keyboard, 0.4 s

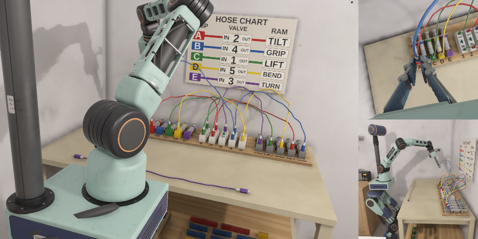R -76 228 1257, 12 89 43, 96 0 -28, 13. Camera 1295, 2 31 95, 100 -7 0

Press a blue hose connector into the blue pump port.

> d14 f98 w3 i6 l2 x13
